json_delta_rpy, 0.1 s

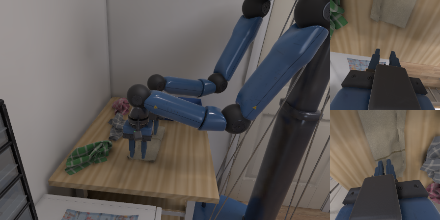R 497 -8 66, 2 0 -100, 98 -18 2, 12. L 543 194 93, 0 0 -100, -99 10 0, 30. Base. Camera 480 828 583, -3 -90 -44, -100 0 6

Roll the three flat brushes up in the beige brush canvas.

{"right": {"position": {"x": 8.1, "y": 0.2, "z": -5.7}, "rotation": {"roll": 0.1, "pitch": 0.5, "yaw": 0.0}}}
